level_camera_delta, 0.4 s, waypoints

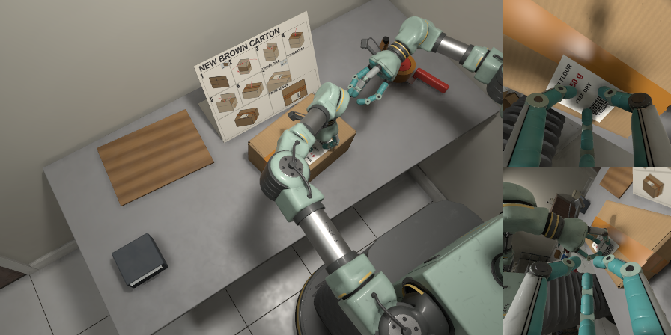R 304 977 657, -68 42 -60, 31 91 28, 23, tips 0 -19 146, 16 10 147, -17 10 147. L 201 1101 565, 0 100 0, -20 0 98, 37, tips 0 27 147, 23 -13 147, -23 -13 146. Base. Camera 1252, 0 92 40, 100 0 0

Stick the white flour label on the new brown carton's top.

R500500500500500500499t500500500i500501500m500500500 L518500516500500500500t500500500i500500500m500500500 B500500500
